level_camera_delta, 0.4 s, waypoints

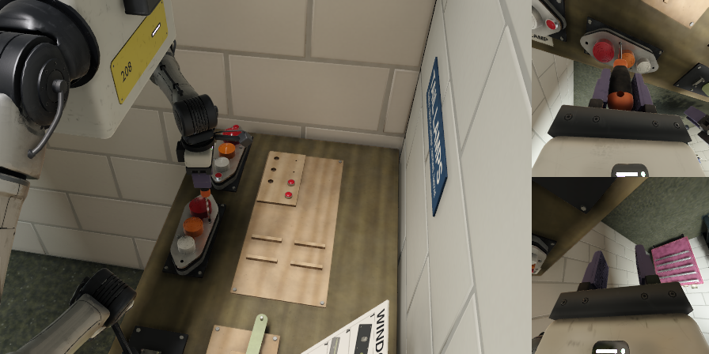R -327 894 526, -32 90 30, -67 0 -74, 44. L -151 817 840, 0 100 0, 0 0 -100, 31. Camera 1010, -1 70 72, 100 1 0

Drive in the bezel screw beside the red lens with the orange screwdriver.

R500500500500500500500 L499501499499565499469
